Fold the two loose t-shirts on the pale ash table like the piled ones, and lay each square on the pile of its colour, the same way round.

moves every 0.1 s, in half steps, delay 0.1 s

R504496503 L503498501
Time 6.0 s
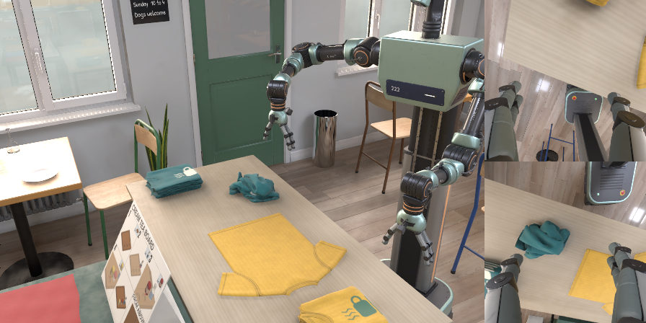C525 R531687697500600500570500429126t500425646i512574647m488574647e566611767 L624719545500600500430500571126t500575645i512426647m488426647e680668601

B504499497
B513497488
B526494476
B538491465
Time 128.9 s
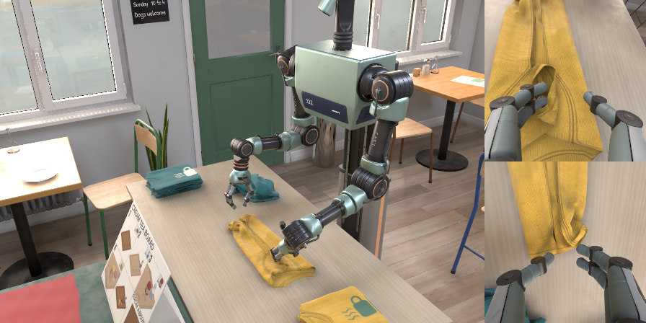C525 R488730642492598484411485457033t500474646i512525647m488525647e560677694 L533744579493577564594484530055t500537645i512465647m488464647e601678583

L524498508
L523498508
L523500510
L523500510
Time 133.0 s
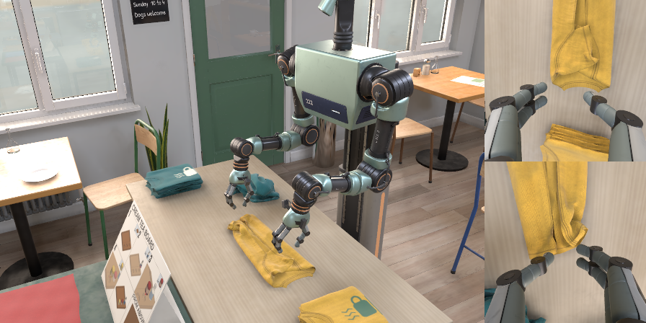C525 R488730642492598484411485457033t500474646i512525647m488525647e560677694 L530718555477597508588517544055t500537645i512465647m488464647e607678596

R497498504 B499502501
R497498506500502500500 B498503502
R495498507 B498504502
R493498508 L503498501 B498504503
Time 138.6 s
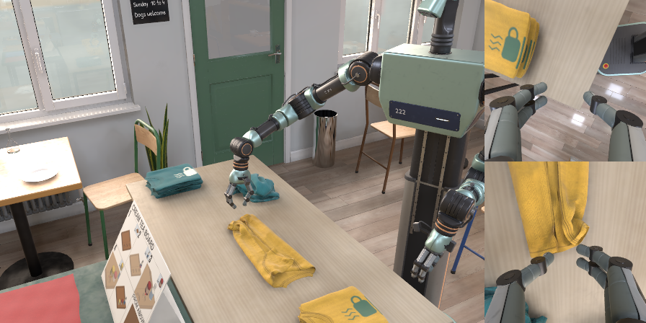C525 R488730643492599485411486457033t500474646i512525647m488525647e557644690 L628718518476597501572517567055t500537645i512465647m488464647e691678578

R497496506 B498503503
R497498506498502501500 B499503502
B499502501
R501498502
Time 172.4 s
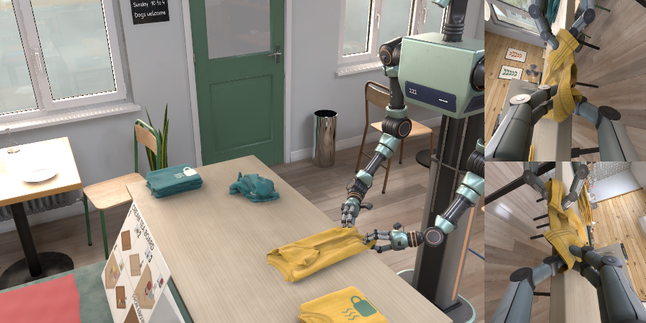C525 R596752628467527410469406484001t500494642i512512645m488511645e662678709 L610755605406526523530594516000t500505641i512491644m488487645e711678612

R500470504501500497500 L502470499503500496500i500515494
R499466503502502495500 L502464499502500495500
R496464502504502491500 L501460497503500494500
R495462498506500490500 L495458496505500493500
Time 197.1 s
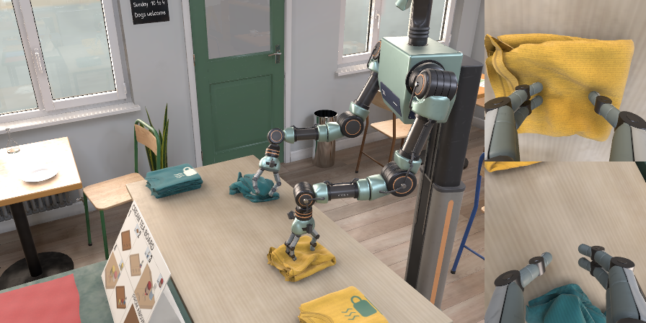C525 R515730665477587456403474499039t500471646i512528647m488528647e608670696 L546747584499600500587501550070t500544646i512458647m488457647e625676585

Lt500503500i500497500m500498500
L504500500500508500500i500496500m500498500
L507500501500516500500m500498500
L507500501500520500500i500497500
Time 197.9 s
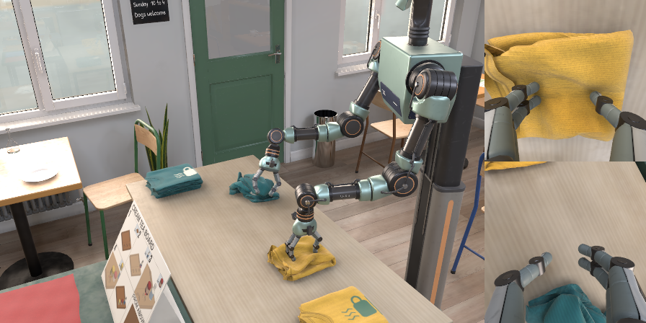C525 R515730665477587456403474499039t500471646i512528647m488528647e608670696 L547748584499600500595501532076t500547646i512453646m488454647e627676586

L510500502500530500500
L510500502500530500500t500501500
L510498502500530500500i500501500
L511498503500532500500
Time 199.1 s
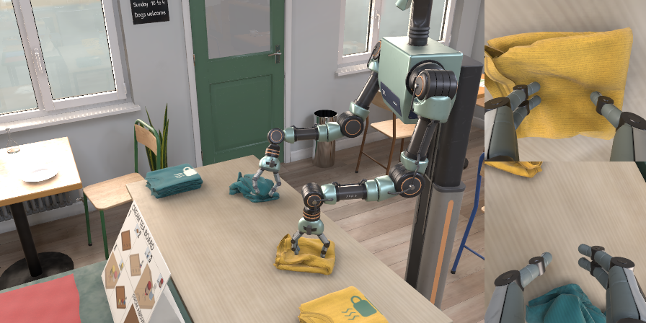C525 R515730665477587456403474499039t500471646i512528647m488528647e608670696 L553748585499600500594501466076t500547646i512454647m488454647e632678586

hold
hold
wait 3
L505500502500516500500t500501499i500499499m500499499
L510500502500530500500t500502499m500498499
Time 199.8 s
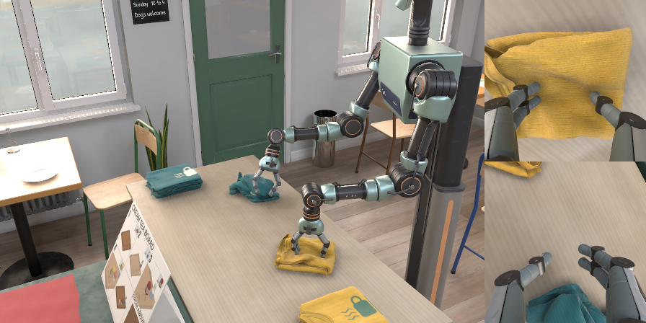C525 R515730665477587456403474499039t500471646i512528647m488528647e608670696 L553748585500600500594500466075t500547646i512454647m488454647e632678586

L513500502500532500500
L510498502500526500500m500498500
L507498501500522500500
L507500501500520500500
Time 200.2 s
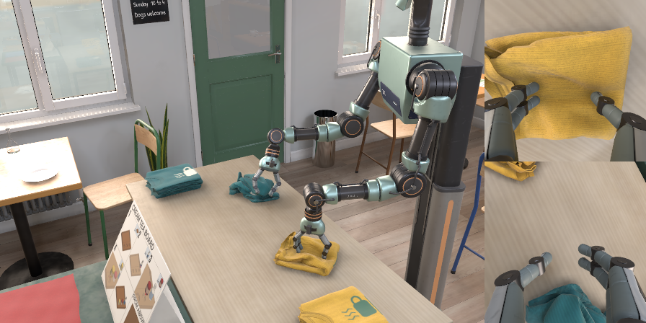C525 R515730665477587456403474499039t500471646i512528647m488528647e608670696 L554748585499600500585501447078t500548645i512453646m488453646e634678586

L507500501500522500500t500501501m500500501
L507498501500522500500i500500501
L507498501500522500500m500501501
L507500501500520500500m500501500
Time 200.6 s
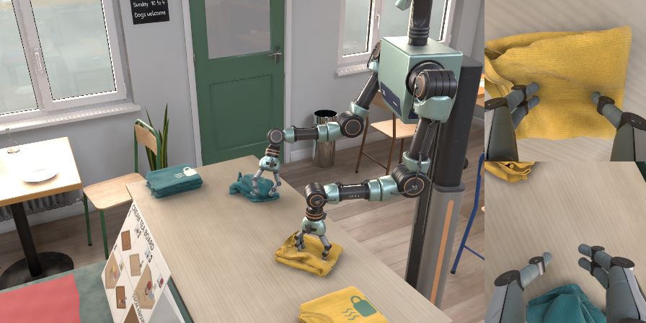C525 R515730665477587456403474499039t500471646i512528647m488528647e608670696 L555748585500600501576501435079t500549646i512453646m488452647e635678586

L508500503500522500500
L510498502500522500500
L509498500500520500500
L507500501500522500500t500499500
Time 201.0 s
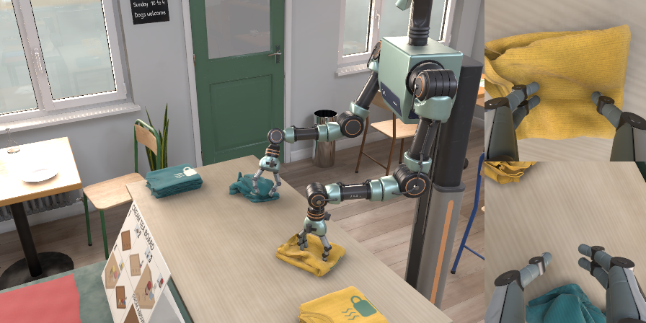C525 R515730665477587456403474499039t500471646i512528647m488528647e608670696 L557748585499600501565501424079t500549646i512453647m488453647e636678586

L507500501500522500500
L508500503500522500500
L510498502500522500500
L508498503500522500500
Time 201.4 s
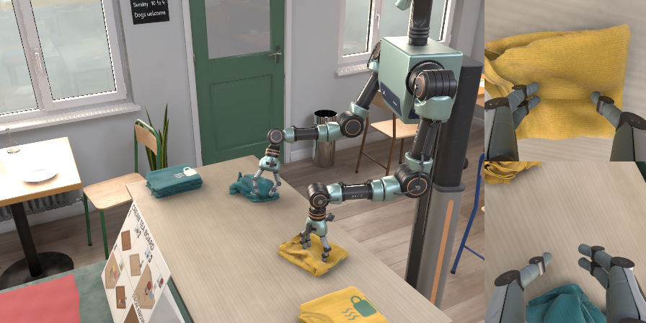C525 R515730665477587456403474499039t500471646i512528647m488528647e608670696 L558749585500600501552501415078t500548646i512453647m488453647e637678586

L507500501500522500500
L507500501498522501500
L507500501498522501500
L508498503500522500500
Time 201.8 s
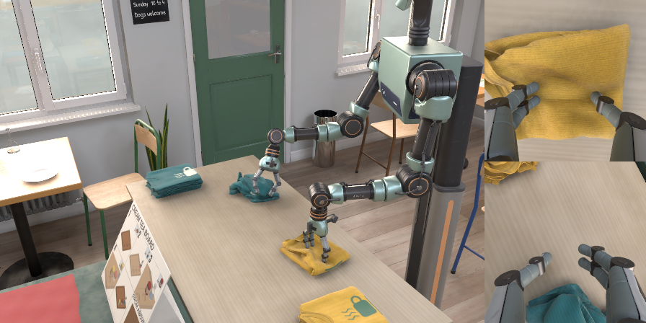C525 R515730665477587456403474499039t500471646i512528647m488528647e608670696 L559748586499600501538501407078t500548646i512453647m488453647e639678587

L507498501500520500500
L509500500500520500500t500500499
L509500500500522500500i500501499
L510500502500522500500t500500499
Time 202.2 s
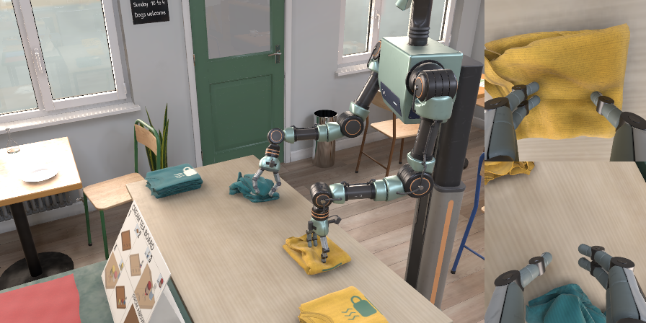C525 R515730665477587456403474499039t500471646i512528647m488528647e608670696 L560748586500600501526501403078t500548646i512453647m488453647e640678586

L507498501499522498500
L507498501500522500500
L505498502500522500500
L508500503500520500500t500500501i500500501
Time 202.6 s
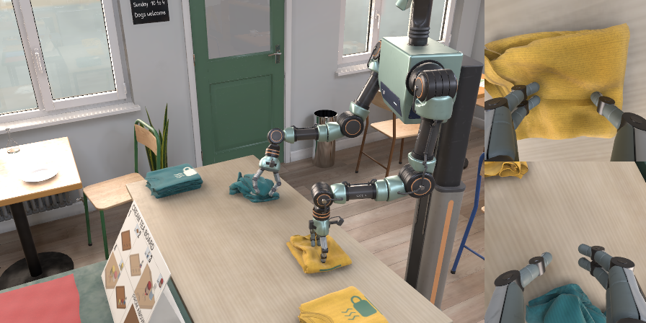C525 R515730665477587456403474499039t500471646i512528647m488528647e608670696 L562748586500600501508501400078t500548645i512454646m488453647e641679586

L508500503498520501500
L510500502498522501500m500499500
L507498501500522500500
L507498501500522500500
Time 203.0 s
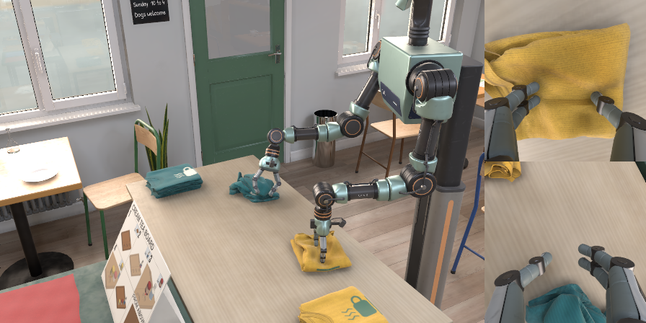C525 R515730665477587456403474499039t500471646i512528647m488528647e608670696 L563748586500600501493500400078t500548646i512453647m488453647e642679587

L510500502500528500500
L513500502500534500500
L513500502500538500500
L513500502500538500500
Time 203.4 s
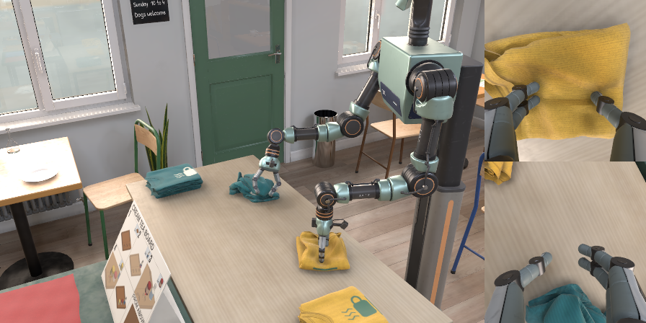C525 R515730665477587456403474499039t500471646i512528647m488528647e608670696 L565748586500600501472501404078t500548646i512453647m488453647e644679587

L512498501500538500500
L512498501500538500500i500499500
L512500501500536500500m500501500
L513500502500534500500m500501500
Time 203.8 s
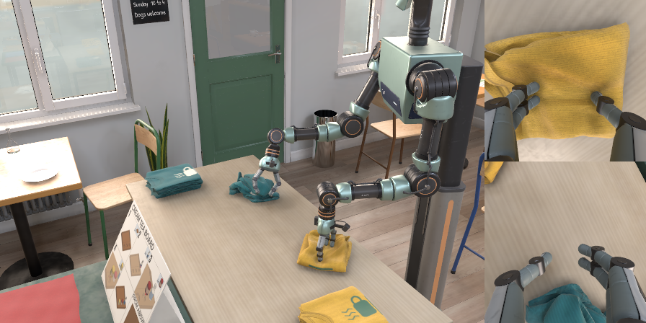C525 R515730665477587456403474499039t500471646i512528647m488528647e608670696 L567748587501600501447501415078t500548646i512453647m488453647e646679587

L513500502498534501500
L510498502498532501500
L510498502500530500500m500499500
L509500500500530500500
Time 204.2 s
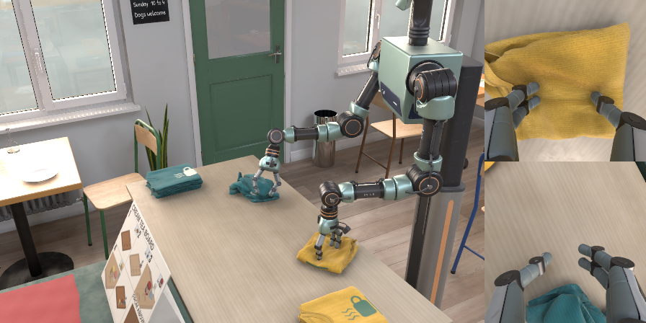C525 R515730665477587456403474499039t500471646i512528647m488528647e608670696 L569748587500600500428501430078t500548646i512453647m488453647e648679588

L509500500500528500500
L509500500500526500500
L507500501500516500500
hold
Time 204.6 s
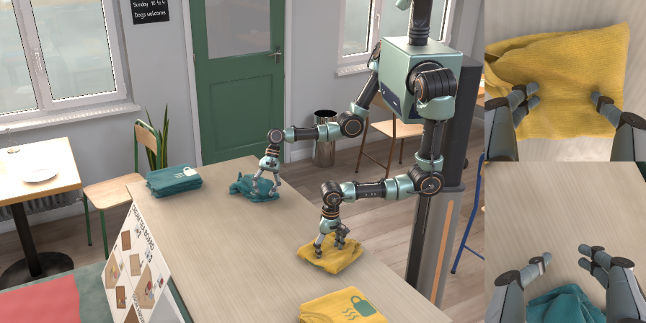C525 R515730665477587456403474499039t500471646i512528647m488528647e607670696 L571749587501600501416501445078t500548646i512453647m488453647e649678588

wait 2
Lm500501500
Lm500501500
Lm500501500
Lm500499500
L503498501500504500500m500499500
L505498502500514500500
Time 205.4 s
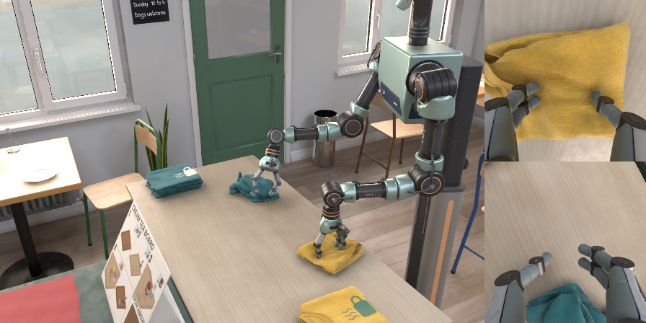C525 R515730665477587456403474499039t500471646i512528647m488528647e607670696 L571748587501600501415501447078t500548646i512453647m488453647e649678588

L507500501500520500500
L507500501501520502500
L507498501499516503500t500500499
hold
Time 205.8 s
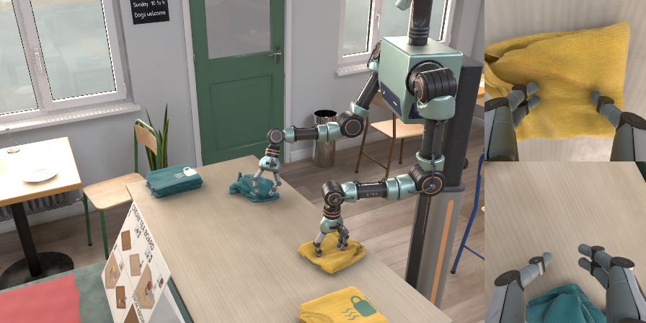C525 R515730665477587456403474499039t500471646i512528647m488528647e607670696 L572748587500600500409501458078t500548645i512453647m488453647e650678588

hold
hold
Lt500500501
hold
Li500500499
Lm500501500
Lm500501500
hold
Lm500499500
Li500499501
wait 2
L502500499
hold
Lt500500499
Lm500501500
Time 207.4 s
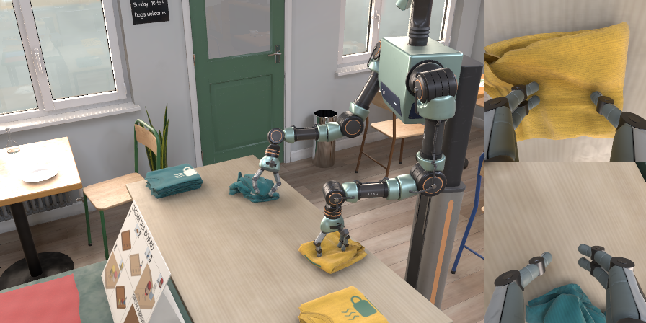C525 R515730665477587456403474499039t500471646i512528647m488528647e607670696 L572748587500600500409500459078t500548645i512453647m488453647e651678588

L503500501500502500500m500499500
L507500501m500499500
L513498502500502500500
L520498503500504500500t500500501
L523500506500504500500
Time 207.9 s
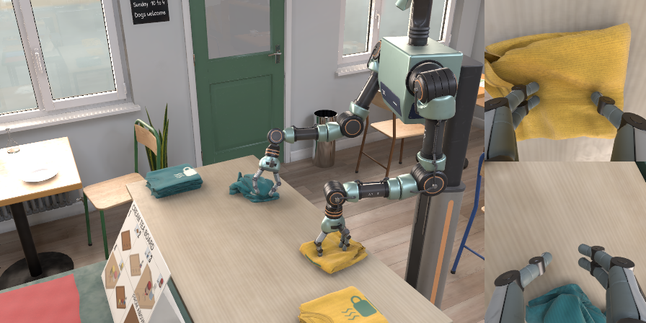C525 R515730665477587456403474499039t500471646i512528647m488528647e607670696 L574748588501600500408501461079t500548645i512453647m488452647e652678589

L526500507500504500500
L526498507500504500500
L529498507500506500500
L529500507500506500500
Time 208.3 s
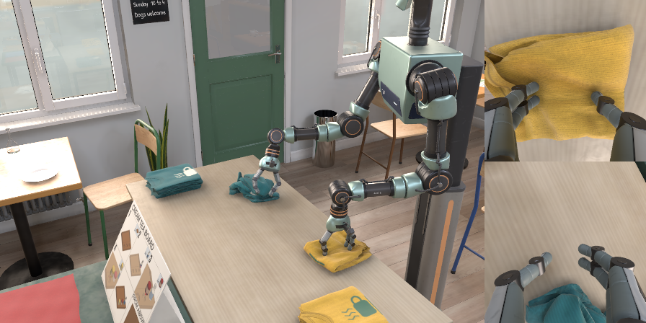C525 R515730665477587456403474499039t500471646i512528647m488528647e607670696 L579748589501600500407501464079t500549646i512453647m488452647e657678590

L529500507500506500500
L528498506
L528500506500504500500
L528500506500506500500
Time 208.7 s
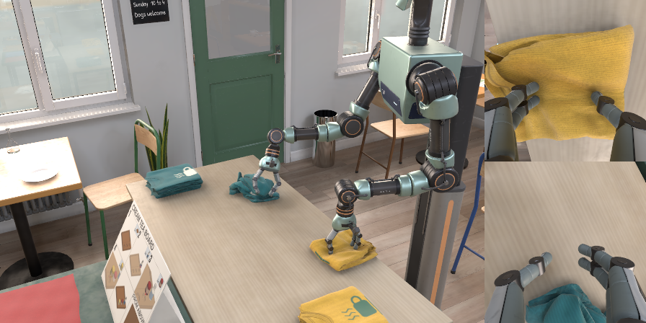C525 R515730665477587456403474499039t500471646i512528647m488528647e607670696 L584748590501600500406501467079t500549646i512453647m488452647e662677592

L526500507
L524498508500504500500
L523498506500504500500
L518500504
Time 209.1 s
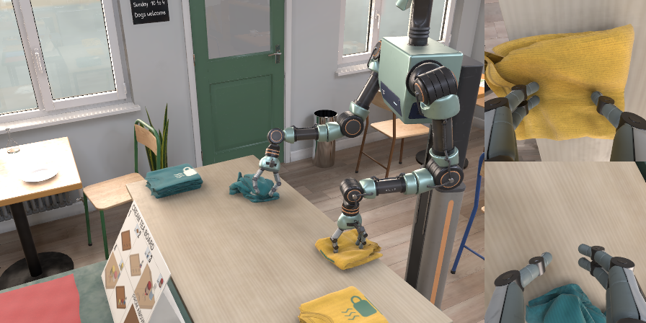C525 R515730665477587456403474499039t500471646i512528647m488528647e607670696 L589748591501600500405501470079t500549646i512453647m488452647e667675594

L513500502500502500500t500499499
hold
hold
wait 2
L502488499t500500501
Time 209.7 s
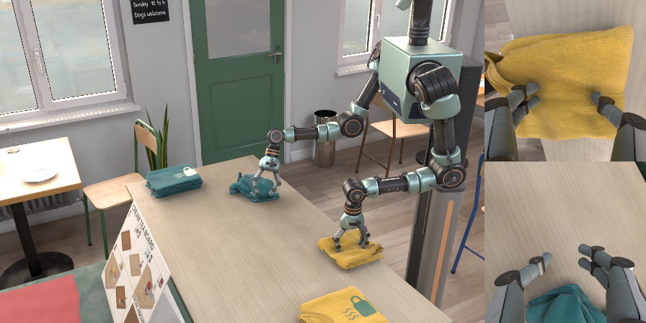C525 R515730665477587456403474499039t500471646i512528647m488528647e607670696 L591748592501600500404501471079t500548645i512453647m488452647e668675594

L504476500t500505501i500495500m500496500
L506468499t500509501i500491500m500492500
L506462499i500493500
L508460498
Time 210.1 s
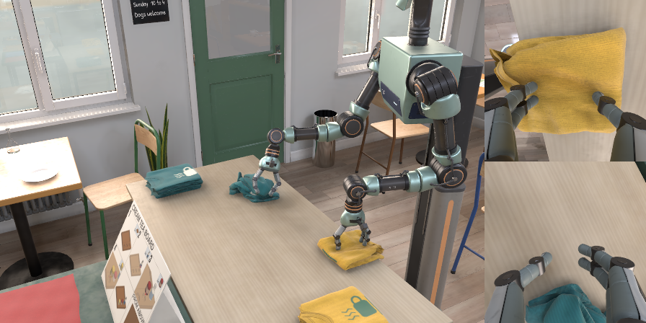C525 R515730665477587456403474499039t500471646i512528647m488528647e607670696 L591744591501600500404501471090t500554646i512447647m488447647e670674594

L507462501
L505464502
L504470500
L504482500
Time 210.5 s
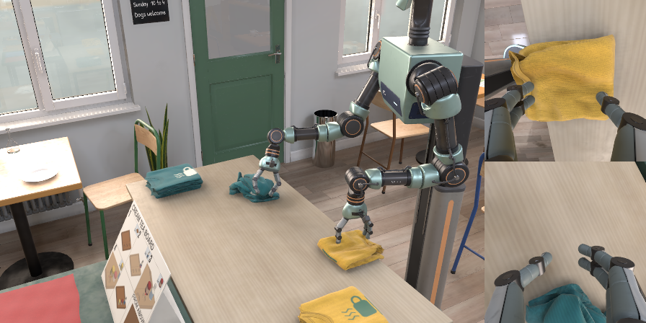C525 R515730665477587456403474499039t500471646i512528647m488528647e607670696 L592736591501600500404501471095t500557646i512445647m488445647e671674595

hold
hold
L502500499
B499500501
B494502509
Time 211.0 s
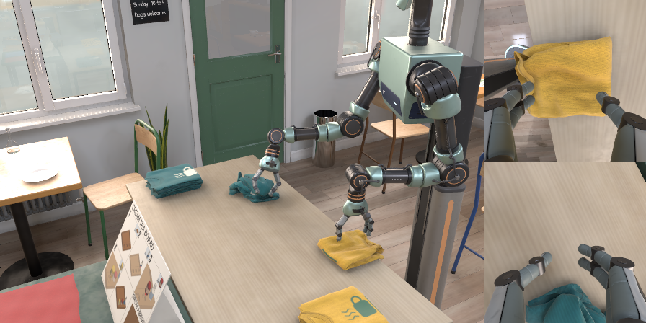C525 R515730665477587456403474499039t500471646i512528647m488528647e607670696 L592735591501600500404501471095t500557646i512445647m488445647e671674596

B485505523
B474508540
B464510554
B456512564
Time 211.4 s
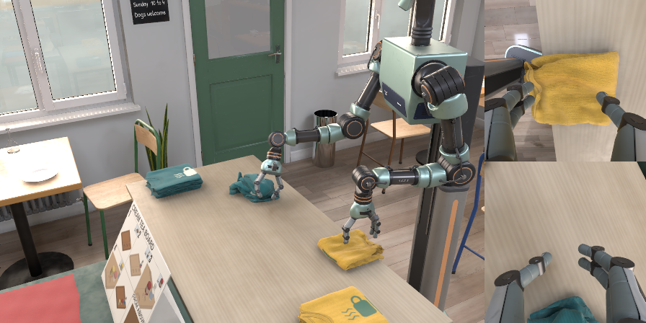C525 R521730651481587454404475492039t500471646i512528647m488528647e613670688 L604735584502600500407501463095t500557646i512445647m488445647e687674594

B453512569
B453512571
B454511569
B461510559
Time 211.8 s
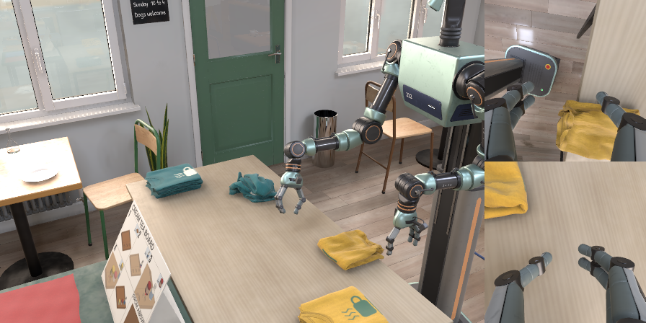C525 R544729619490587451407474473039t500471646i512528647m488528647e625670673 L638735569501600501416501445095t500557646i512445647m488445647e716674596

B469508548
B480506532
B491503515
hold
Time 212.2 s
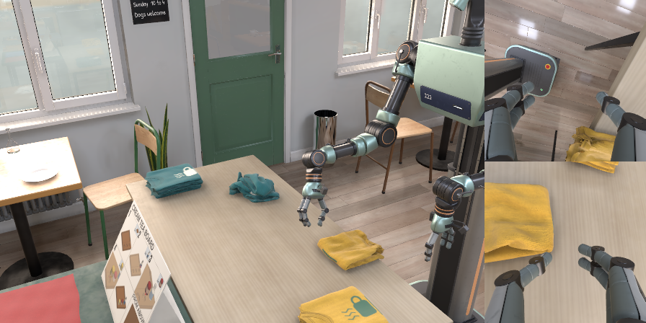C525 R560729602496587451411474462039t500471646i512528647m488528647e632669667 L660735564500600501423501436095t500557646i512445647m488445647e730674599

hold
hold
hold
hold
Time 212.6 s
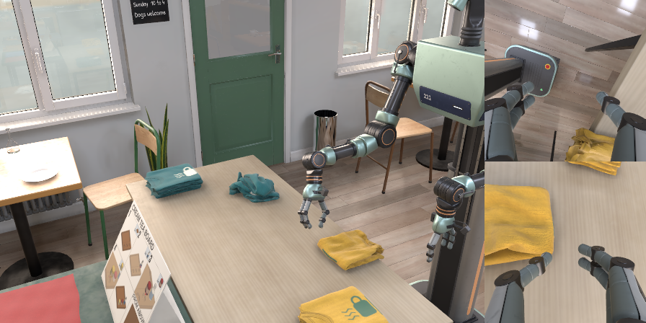C525 R558730602496587450411474462039t500471646i512528647m488528647e631670667 L658735564501600501424501436095t500557646i512445647m488445647e730674599

hold
hold
hold
hold
